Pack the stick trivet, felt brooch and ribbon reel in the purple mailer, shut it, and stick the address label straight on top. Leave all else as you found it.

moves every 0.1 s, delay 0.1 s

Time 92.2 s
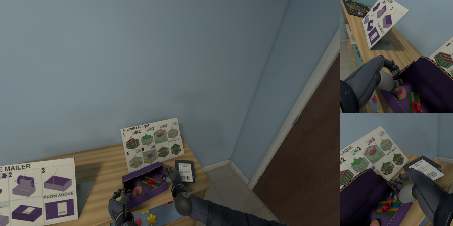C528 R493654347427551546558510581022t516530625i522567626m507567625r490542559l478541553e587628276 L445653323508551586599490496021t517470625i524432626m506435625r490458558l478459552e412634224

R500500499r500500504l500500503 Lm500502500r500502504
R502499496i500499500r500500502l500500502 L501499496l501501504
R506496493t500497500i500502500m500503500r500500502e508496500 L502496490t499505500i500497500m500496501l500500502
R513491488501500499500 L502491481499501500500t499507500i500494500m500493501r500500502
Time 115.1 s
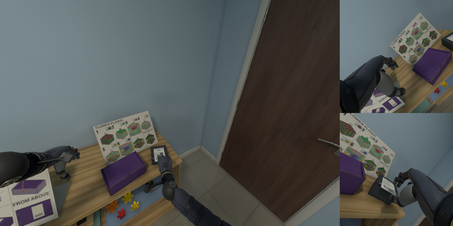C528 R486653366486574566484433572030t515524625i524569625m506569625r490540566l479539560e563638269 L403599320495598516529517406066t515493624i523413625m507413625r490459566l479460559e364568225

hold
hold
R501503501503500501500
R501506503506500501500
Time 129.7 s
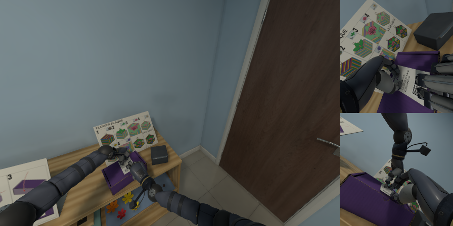C528 R441655357442557558458418539015t515532625i524562625m506561625r490540566l478539560e549632286 L425658374500600501493501400025t513474624i523435625m506435624r490459561l479460555e401593275

R501501502 L498516498r500500501l500500501
R505499501 L498510499t502500500i500497501m500497501r500500502l500500502
R512496501499500499500t500493500i500508501m500508500 L500504497t502503500i500496501m500496501r500501504l501501503
R519490501497500498500t500484500i500516501m500516500 L504496494t502504501i500495501m500495501l501501503
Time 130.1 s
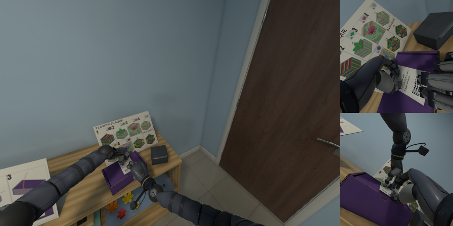C528 R443654356442557558458418539015t515532625i524562625m506562625r490540566l478539560e551632285 L425658373500600500493500400025t513474624i523434624m506434624r490459562l478460557e401593275

R524483502496500497500t500484500i500516500m500516500e525500498 L508490490500499500500i501495501r500500502
R522480505496499496500e531486521 L512488488r500500502e490495495
R520481509495499494500e531474537 L513491488500499500500l500500501e492495496
R518484512493500493500e528469540 L514495488500498500500i500501500
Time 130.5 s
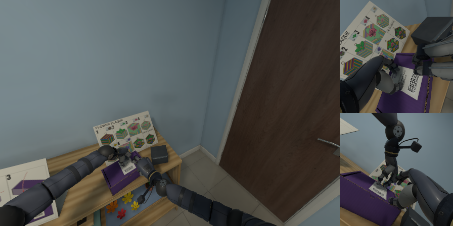C528 R452647357445564554454423543048t515515625i524579625m507579625r490540566l478539560e561631286 L429654369500600500494500400034t515478625i524429626m506429625r490460566l479461559e397592272

R519483514491500493500e527462542 L513498489i500501500
R525476518489500491500 L511504489499499500500
R531470521487500488500 L510509491
R534469522486500487500 L507514495
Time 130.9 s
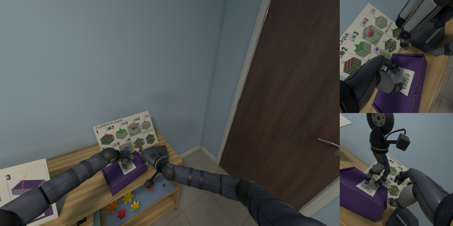C528 R462638363454577545445436553050t515515625i524579625m507579625r490540566l478539560e574614304 L434655364500600500496500400034t515478625i524429626m506429625r490460566l479461560e395592270

R531472520487500489500 L502515499
R522480515490500492500 L499512500
R512488509494500495500 L499509499i500499500
R504495504497500497500 Lt500498499
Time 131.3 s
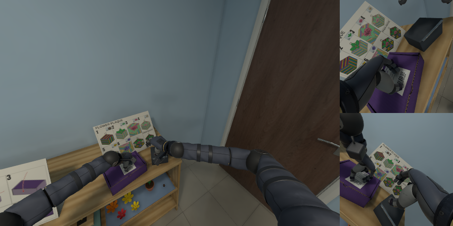C528 R474628371466588532437453562050t515515625i524579625m507579625r490540566l478539560e582589317 L435658364500600500496500400034t515479625i524430625m506429625r490460566l479461560e396595270

Li500498500m500500501
R499501502
hold
Lt501499500i500497501
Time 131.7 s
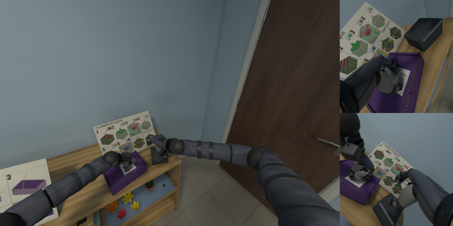C528 R475627371467589531436455563050t515515625i524579625m507579625r490540566l478539560e583586318 L436658364500600501496501400032t515477624i524431625m506430624r490460566l479461560e396595270

Li500496501m500498502
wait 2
R500500500 Lt500501500i501496501
R500500499
Li501495501m500497502
R499501501
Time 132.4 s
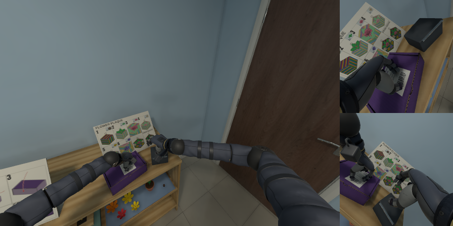C528 R475627371467589531436455563050t515515625i524579625m507579625r490540566l478539560e583586318 L436658364500600501496501400032t515477624i523430625m506430625r490460566l479461560e396595270

hold
Lt500501500i501494501m501495502
L498506498t500508500i501485500m501487501
L499503498i500484500m501485501
L498496498i500485499m500485501
L497487497t500501501i500494500
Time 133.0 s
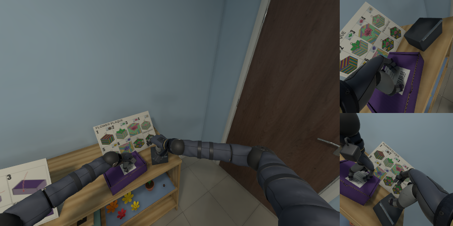C528 R475627371467589531436455563050t515515625i524579625m507579625r490540566l478539560e583586318 L435658363500600501496501400047t515483624i524419625m507423625r490460566l479461560e396595270

L494478491t500506500m500493500
L490473481i500502500m500500499
L485473471m500502499e472486479
L481475465e469485472
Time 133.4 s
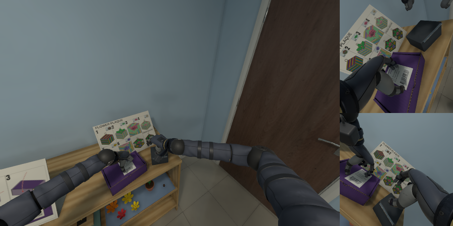C528 R475627371467590530436455563050t515515625i524579625m507579625r490540566l478539560e583586318 L433650358500600500496500400061t515488624i524414625m507412626r490460566l479461560e390591265

L479477461i500501500e469486467
L479477460e471486465
L479477460e473485463
L479476460e475483461
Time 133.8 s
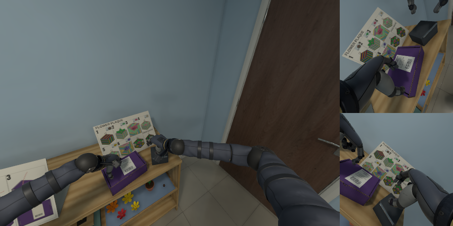C528 R475627371467590530436455563050t515515625i524579625m507579625r490540566l478539560e584586318 L425640342500600500496500400060t515490624i524416625m507415625r490460566l479461560e377585252

L480478461e479483462
L482481466e483484465
L486486474
L491491484
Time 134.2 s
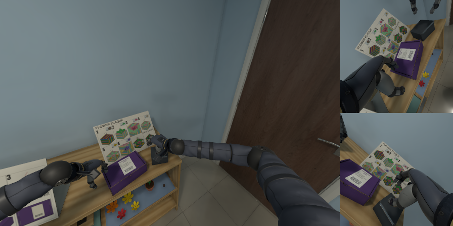C528 R475627371467589530436455563050t515515625i524579625m507579625r490540566l478539560e583586318 L416630326500600500496500400060t515490624i524416625m507415625r490460566l479461560e368579236

L496495492
L499498497
hold
hold
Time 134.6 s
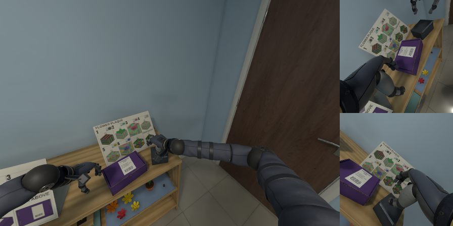C528 R475627371467589530436455563050t515515625i524579625m507579625r490540566l478539560e583586318 L414628322500600500496500400060t515490624i524416625m507415625r490460566l479461560e366576231

hold
hold
hold
hold
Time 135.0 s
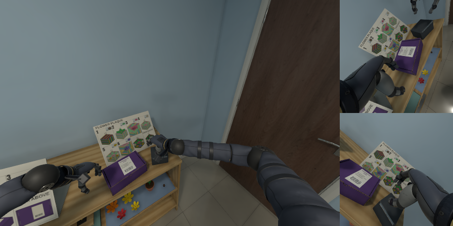C528 R475627371467589530436455563050t515515625i524579625m507579625r490540566l478539560e583586318 L414628322500600500496500400060t515490624i524416625m507415625r490460566l479461560e367576231

hold
hold
hold
hold
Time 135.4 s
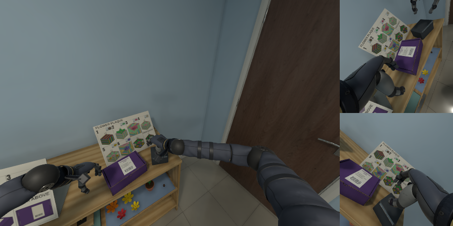C528 R475627371467589530436455563050t515515625i524579625m507579625r490540566l478539560e583586318 L414628322500600500496500400060t515490624i524416625m507415625r490460566l479461560e366576231

done
